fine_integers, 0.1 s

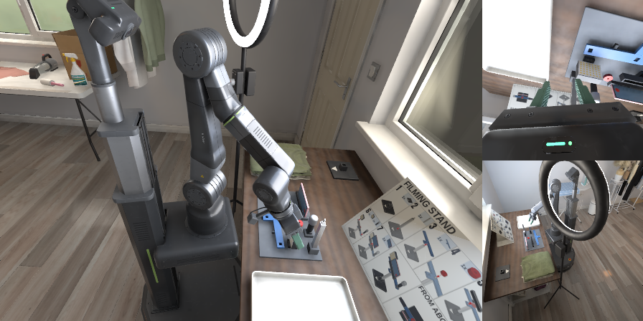R 320 -215 137, 44 -16 -88, -2 98 -18, 50. Base. Camera 32 -608 743, 19 79 -59, 98 -19 6
31963,-21547,13696,-833,26771,-2421,4994,0,0,0

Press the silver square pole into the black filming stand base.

34193,-20187,13204,480,25524,-1955,4994,-12,-6,-5
